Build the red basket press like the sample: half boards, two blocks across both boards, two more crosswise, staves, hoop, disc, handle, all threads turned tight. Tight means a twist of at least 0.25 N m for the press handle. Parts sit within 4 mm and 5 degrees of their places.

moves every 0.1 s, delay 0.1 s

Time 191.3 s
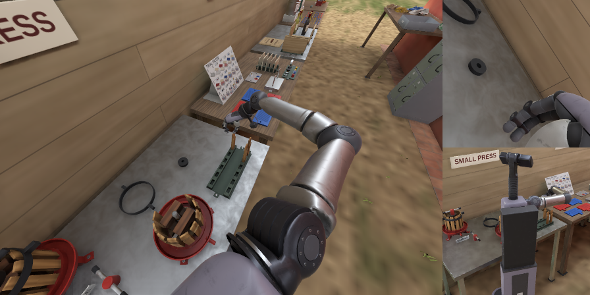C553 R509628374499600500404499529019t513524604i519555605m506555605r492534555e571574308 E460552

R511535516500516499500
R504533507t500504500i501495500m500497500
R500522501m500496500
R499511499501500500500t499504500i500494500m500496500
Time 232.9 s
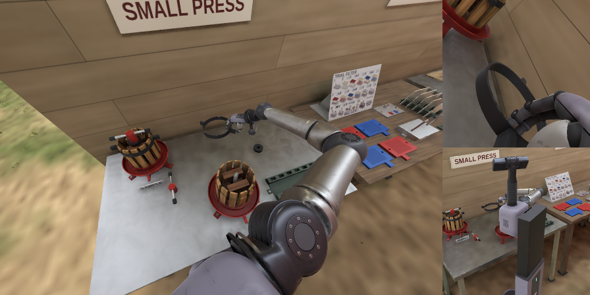C553 R510630379486599508414484548027t512520604i520559606m505560606r491536547e576576304 E460552

R499445499
R500463499
hold
hold
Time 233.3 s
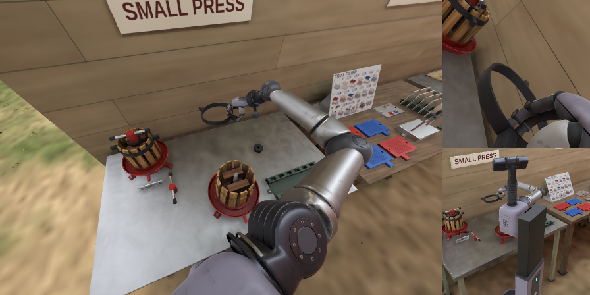C553 R510610379486599508414484548027t513520604i520560606m505560606r491536547e576576303 E460552

R499497499
R499497498501500502500
hold
hold
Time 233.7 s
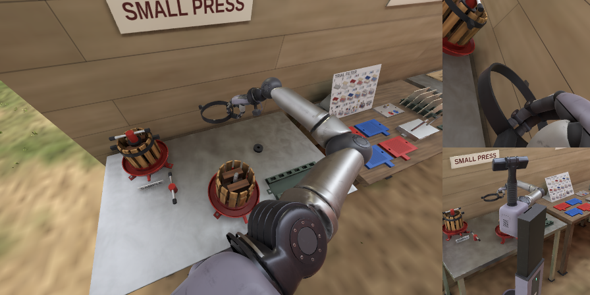C553 R510609379485599508414483548027t513520604i520560606m505560606r491536547e576576303 E460552

R499498499
R499498499 B498499501
B492496505
B484491512
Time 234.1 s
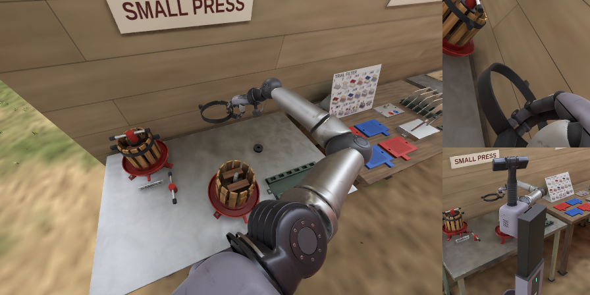C553 R510609379485599508414483548027t513520604i520560606m505560606r491536547e577576303 E460552

B475486518
B466481524
B458477528
B452474533
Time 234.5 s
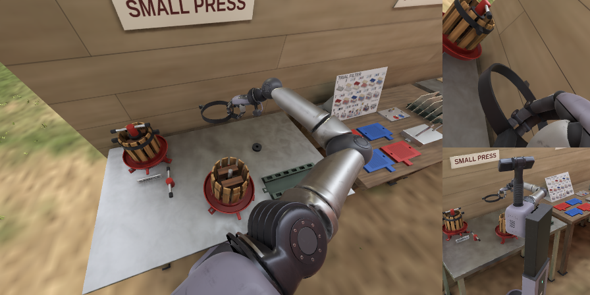C553 R511609379485599508414483548027t513520604i520560606m505560606r491536547e576576303 E460552

B448471537
Rt502523493 B444468540
B441465542
B439464543
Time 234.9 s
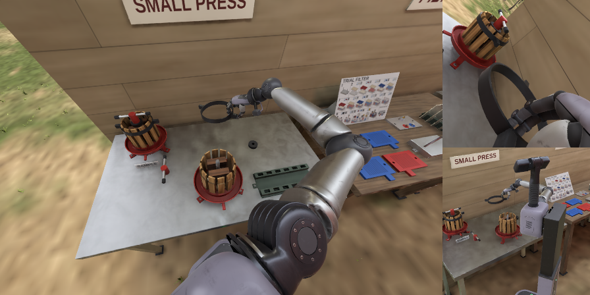C553 R511609379485599508414483548027t513520604i520560606m505560606r491536547e577576303 E460552

B439465544
B440466543
B442467541
B446468539
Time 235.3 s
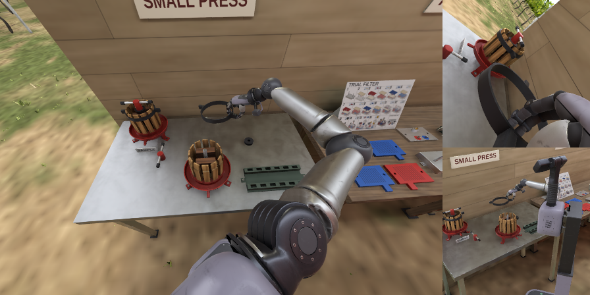C553 R510609379485599508414483548027t513520604i520559606m505560606r491536547e576576303 E460552

B450471536
B456475531
R498499500501500501500 B462480526
R497498499 B470484521
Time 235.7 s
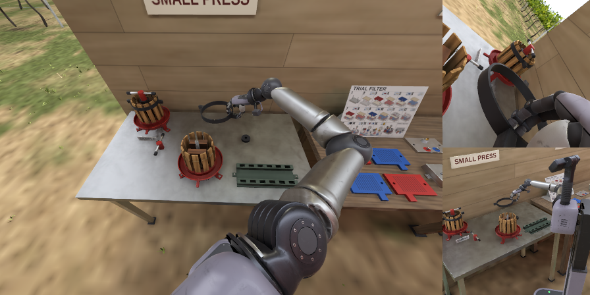C553 R510609379485599508414483548027t513520604i520559606m505559606r491536547e574576303 E460552

B478488516
B487493509
hold
hold
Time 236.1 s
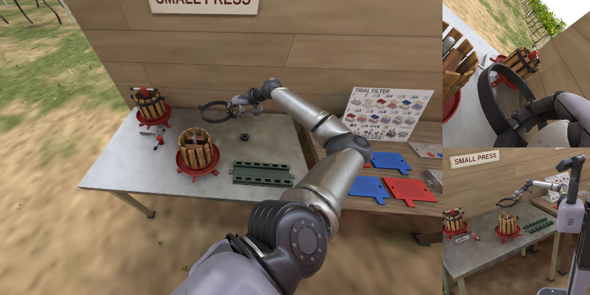C553 R510609379485598508414482548027t513520604i520559606m505559606r491536547e575576303 E460552

hold
hold
hold
hold
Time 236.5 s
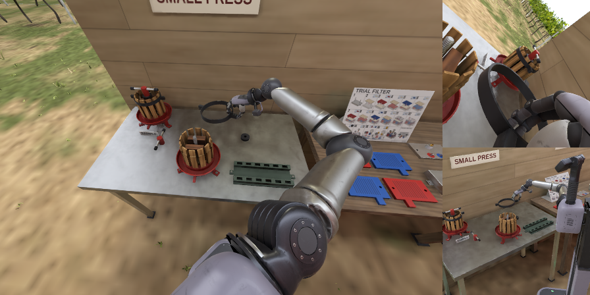C553 R510609379485599508414483548027t513520604i520559606m505559606r491536547e577576303 E460552

hold
hold
R488492489500495499500
R476488478500489497500
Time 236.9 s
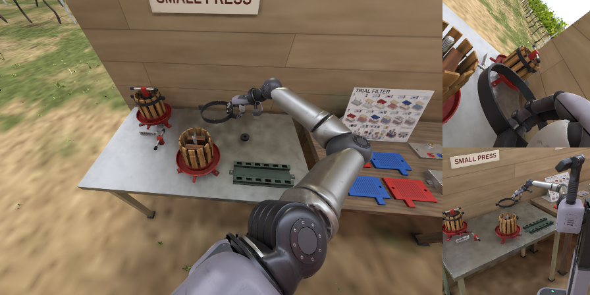C553 R510609379485599508414483548027t513520604i520559606m505559606r491536547e577576303 E460552

R460482464499481494500
R450480456499476492500
R445482452498474492500t501523493
R448487455498476492500
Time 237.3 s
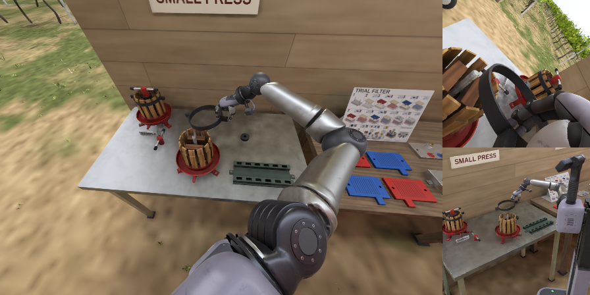C553 R497604367492600504404491527027t513520604i519559606m505559606r491536547e573573306 E460552

R464502468498483495500
R481515482499491498500
R495516493
hold
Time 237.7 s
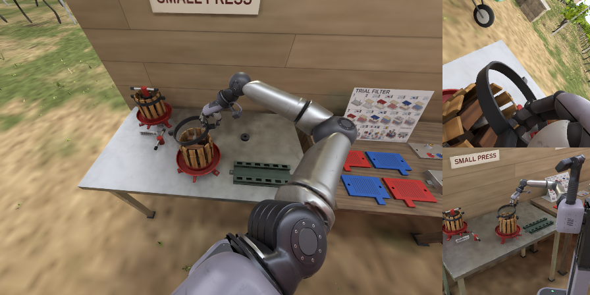C553 R485606356499600501400499508027t511520604i520559605m505560606r491536547e568569312 E460552

hold
R499498498
hold
R499499499
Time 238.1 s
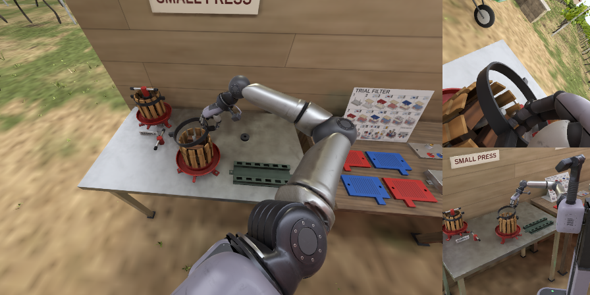C553 R485607356499600501400498509027t511520604i520559605m505560606r491536547e568570312 E460552

R501505498
R501511497500501501500
R501517496
R501519497500501500500
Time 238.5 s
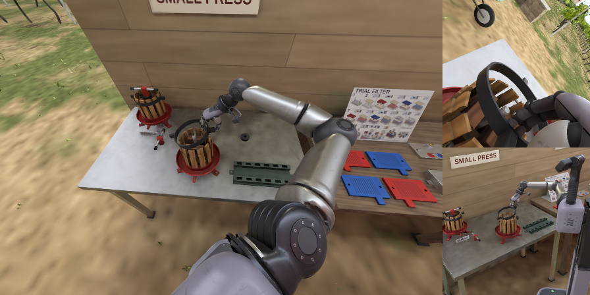C553 R486610356499600501400499509027t511520604i520559605m505560606r491536547e568570311 E460552

R500518498
R500516499500500499500
R499513499500500498500t504523493i499486496m500485493
R499509499500500497500
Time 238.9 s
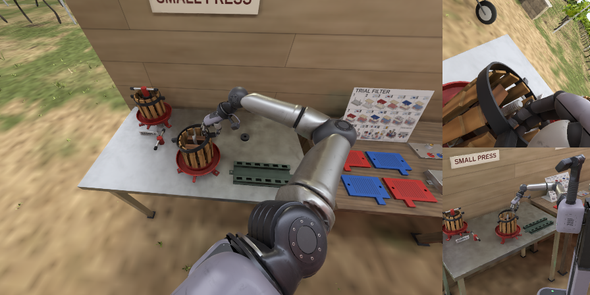C553 R486617356500600500400500510027t511520604i520559605m505560606r491536547e568571311 E460552

R499505498
R499501498
hold
hold
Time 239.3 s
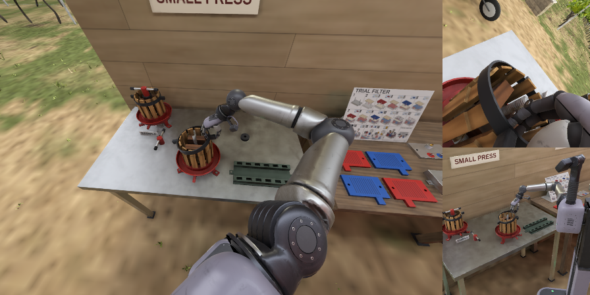C553 R486619356503600500401503510027t513520604i520559605m506559605r491536547e567571312 E460552

R499500499t503521494i498488496m499487494
R499501499t503518496i499489497m499488495
R500501499500500500500t502516497i499490498m499490496
R500501499500500499500t502512498i499493499m499493497
R500500499t501504499i499498499m500498499
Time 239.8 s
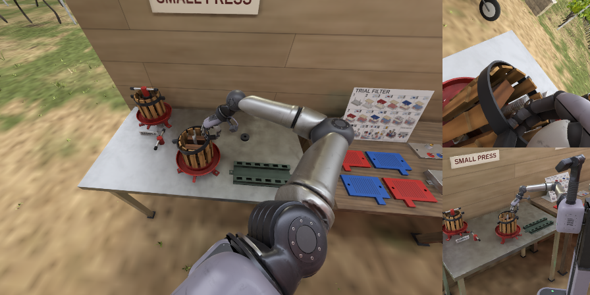C553 R486620356503600500401503510028t513519605i520558605m505559605r491536547e567571312 E460552

Rt500500499i500501499m500501500
R500498499t500499499i500502499m500502500
Rt500498500i500503500m500503500
Rt500496500i500504500m500504500
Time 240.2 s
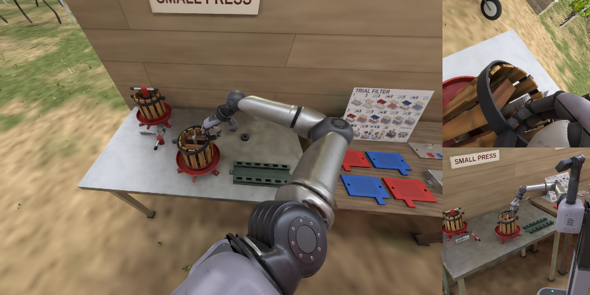C553 R486620356504600500401504510032t512517604i520561605m505561605r491536547e567571312 E460552

R499497499t500494500i500506500m500506500r500499504
R499489499500503500500r500498505
R499480499500508500500t500505500i500496500m500495500r500498508
R499479499501523499500t500506501i500496501m500495500
